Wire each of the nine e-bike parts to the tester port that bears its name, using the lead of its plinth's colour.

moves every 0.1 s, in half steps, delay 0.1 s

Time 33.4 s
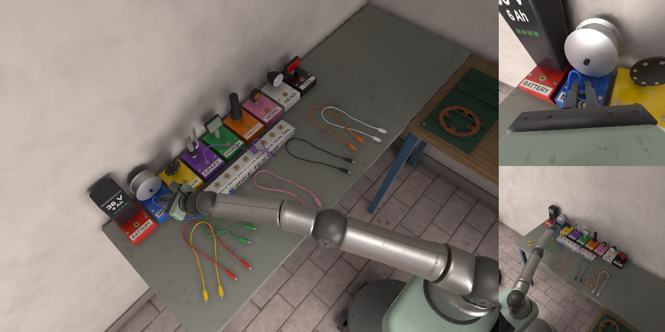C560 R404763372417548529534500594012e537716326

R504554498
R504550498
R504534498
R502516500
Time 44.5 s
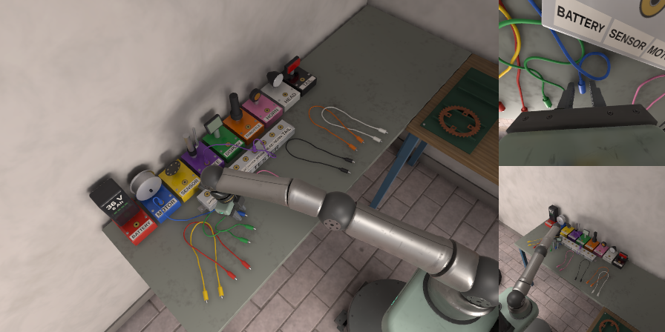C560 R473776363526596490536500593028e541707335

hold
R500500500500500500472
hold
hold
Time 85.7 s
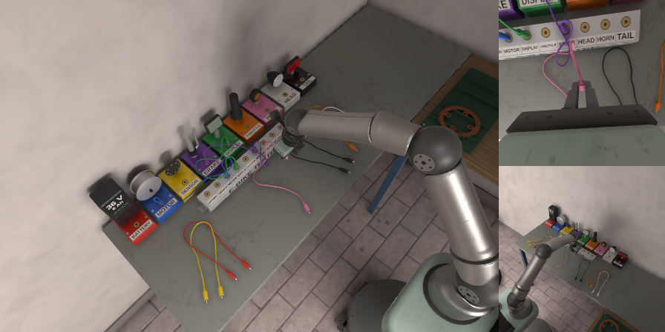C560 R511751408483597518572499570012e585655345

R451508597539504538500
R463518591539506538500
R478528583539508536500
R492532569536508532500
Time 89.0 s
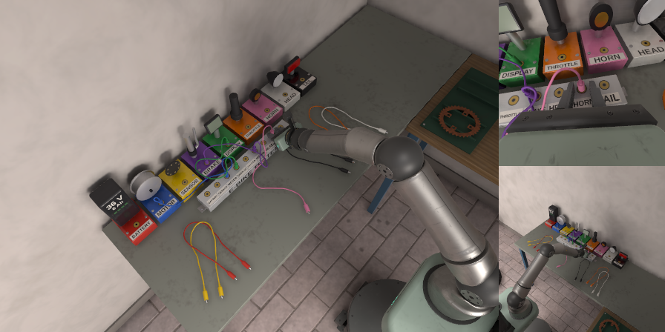C560 R503765440449561561577500564028e572669349

R510460485
R520432469
R530414450500498500500
R536412429496496497500
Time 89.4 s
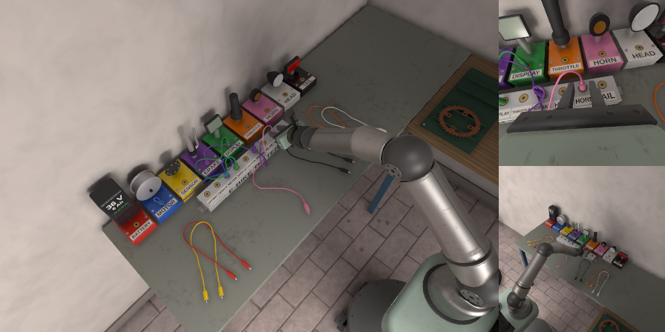C560 R505757436449561561577500564028e575662345

R540422415489496489500
R540442411478496481500
R537462409464494468500
R535480409455496459500
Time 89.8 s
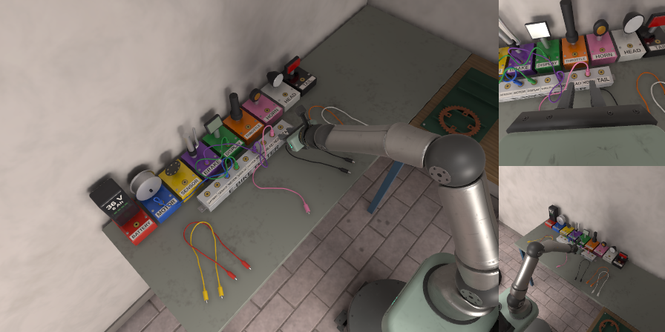C560 R514740418453570554575500566028e590645333

R531490406453502457500
R527504406451508460500
R527516410451516462500
R528528414451520462500
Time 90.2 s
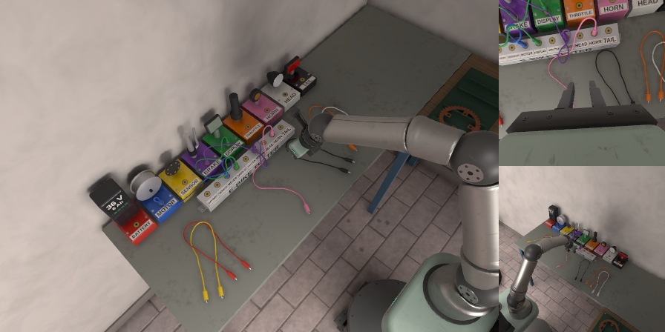C560 R521737398478594526576500565028e596642332

R524536413451522464500
R521546421450524468500
R517556427448524470500
R514566436446524472500
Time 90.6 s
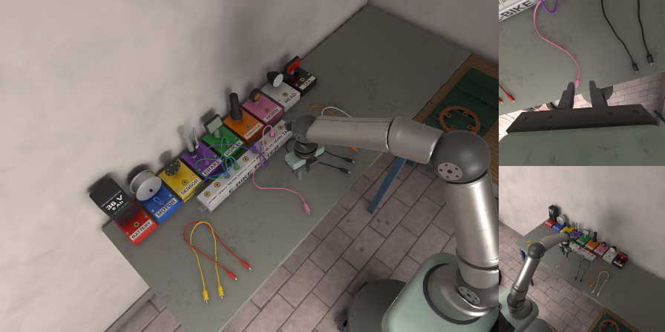C560 R527745380505599491586500552028e589647337

R511572444447524474500
R509572461451524480500
R505570475462520486500
R504554485477514493500e491552545
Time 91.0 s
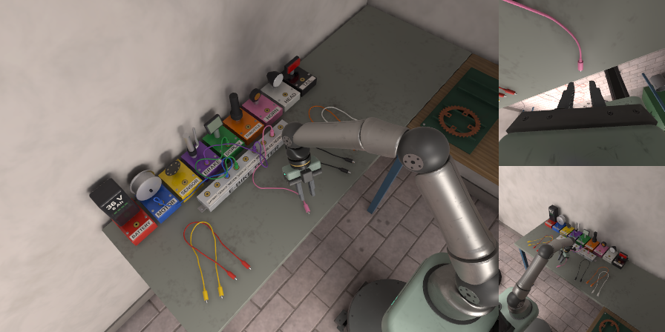C560 R529760368518586452594500535028e581662350

R501532494490508497500
R502514500496504498500
R500506500
hold
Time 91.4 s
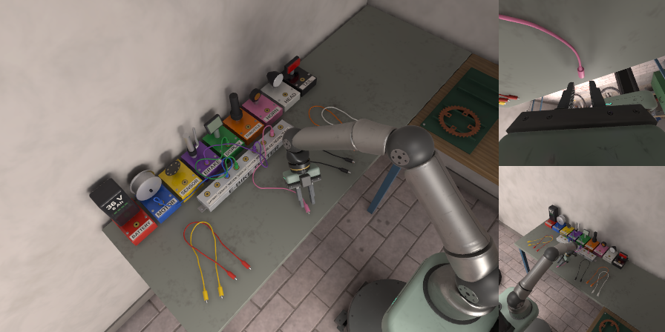C560 R530768366517579441596500528028e579670357

hold
hold
R500512500
R502524498500498502500
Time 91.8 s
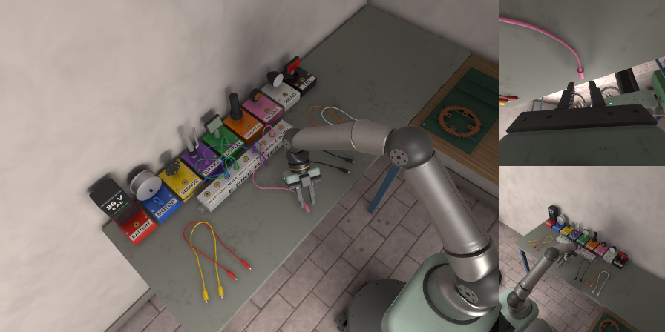C560 R530768366517579441596500528028e579670357

R502530498
R502528500
R500520500
R500510500
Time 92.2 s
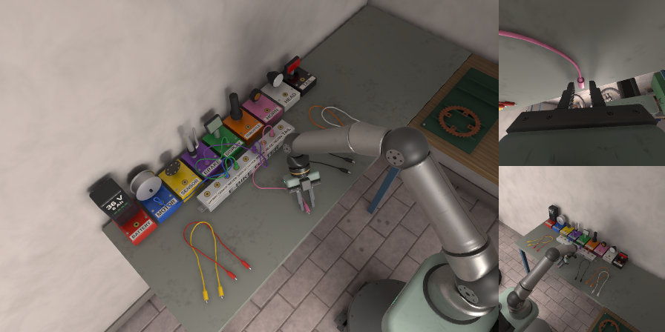C560 R530775366517579441596501529028e578673358

R500504500
hold
hold
R500500500500498500472
hold
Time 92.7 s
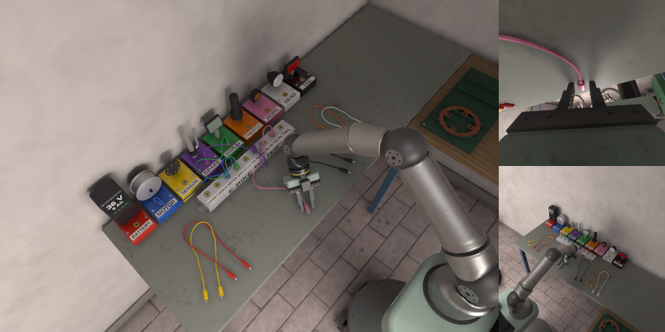C560 R530775366517579441596501529028e578673359

hold
hold
R500496502502500500500
R499474506508498501500
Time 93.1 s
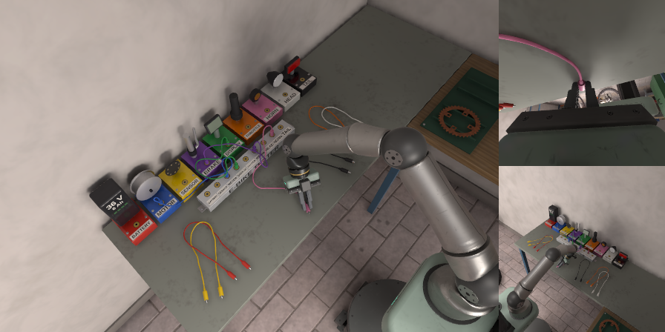C560 R530775366518579441596500530012e578674359

R494448515517494506500
R488432536527486511500
R483428558538480514500
R475432580540478517500
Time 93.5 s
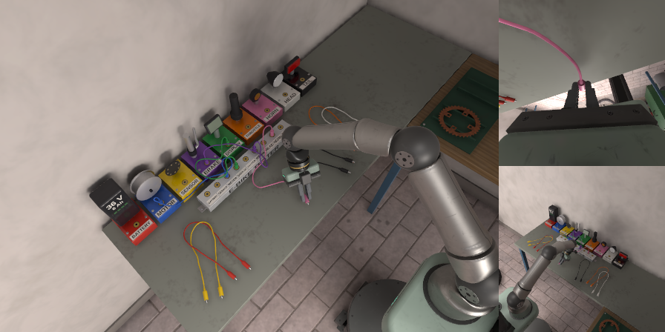C560 R528764372517588456593501537012e580665353

R471440596541478519500
R467450611541478521500
R464456619539480522500
R463464625537482522500
